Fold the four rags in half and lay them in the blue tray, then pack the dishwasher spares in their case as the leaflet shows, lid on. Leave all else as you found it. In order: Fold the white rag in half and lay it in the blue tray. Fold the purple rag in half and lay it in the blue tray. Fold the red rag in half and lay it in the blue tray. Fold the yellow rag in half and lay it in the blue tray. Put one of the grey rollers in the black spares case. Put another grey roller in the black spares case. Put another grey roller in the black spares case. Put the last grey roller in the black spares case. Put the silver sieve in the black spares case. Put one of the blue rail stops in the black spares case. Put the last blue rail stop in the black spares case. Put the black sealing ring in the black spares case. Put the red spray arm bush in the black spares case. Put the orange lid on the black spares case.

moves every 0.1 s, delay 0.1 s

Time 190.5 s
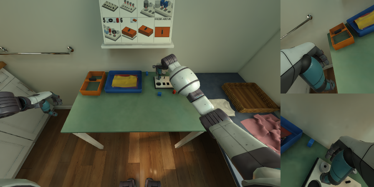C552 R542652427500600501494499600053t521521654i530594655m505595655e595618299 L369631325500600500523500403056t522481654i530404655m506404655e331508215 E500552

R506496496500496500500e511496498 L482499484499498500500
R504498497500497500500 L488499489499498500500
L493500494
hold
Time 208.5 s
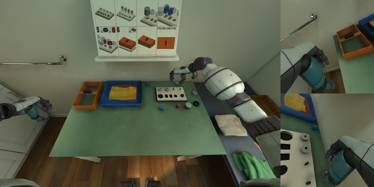C552 R579650409507599511417500555052t522522653i530594655m505595655e631602284 L362630319500600500526500404056t522481654i530404655m506404655e333502212 E500552

R515510514499484501500
R511513511500487500500
R508515507500491499500
R504514504500495499500
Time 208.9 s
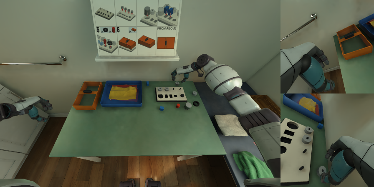C552 R584655414504599511408500538052t522522653i530594655m505595655e626601291 L362630319500600500526500404056t522481654i530404655m506404655e333502212 E500552

R502512501e498499503
R501508500
R501503501
R500502500
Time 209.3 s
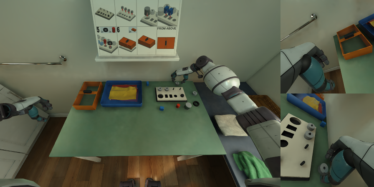C552 R585659414505599511407500537052t522522653i530594655m505595655e625601292 L362630319500600500526500404056t522481654i530404655m506404655e333502212 E500552

hold
hold
R500502500
R501505500
R500508499
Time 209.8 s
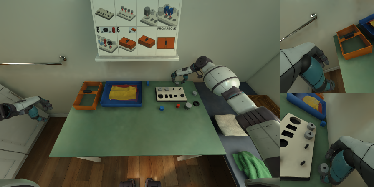C552 R585660414505599511407500537052t522522653i530594655m505595655e625602292 L362630319500600500526500404056t522481654i530404655m506404655e333502212 E500552

R500510499
R500510500
R500509500
R500507500
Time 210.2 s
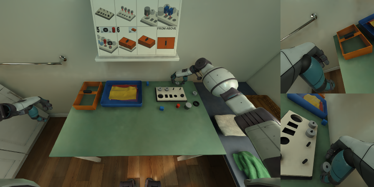C552 R585663414505599511407500537052t522522653i530594655m505595655e624603292 L362630319500600500526500404056t522481654i530404655m506404655e333502212 E500552

R500505500
R500502500
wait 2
Rt500504500i500496500m501495500
Rt500505500i500495500m501494500
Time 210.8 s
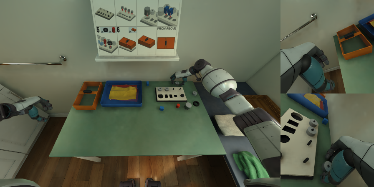C552 R585665414505599511407500537052t522522653i530594655m505595655e624603292 L362630319500600500526500404056t522481654i530404655m506404655e333502212 E500552

Rt500505500i500494500m500494500
Rt499504500i500494500m500494500
Rt499504500i500494500m500494500
Rt500504500i500494500m500494500
